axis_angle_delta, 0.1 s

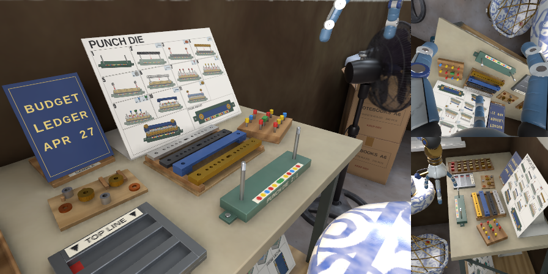R 304 -245 1079, 0 0 -100, 1 100 0, 142, tips 0 -80 147, 70 40 147, -70 40 147. Base. Camera 158 301 1126, 65 -61 -44, -69 -72 -2

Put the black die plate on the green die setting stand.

position: 1.6 1.0 -0.2; rotation: 0.00 0.00 -1.00 3.5; gripper: 12.3; thumb: 0.0 1.1 0.0; index: -1.0 -0.6 0.0; middle: 1.0 -0.6 0.0
base: 0.0 0.0 0.0
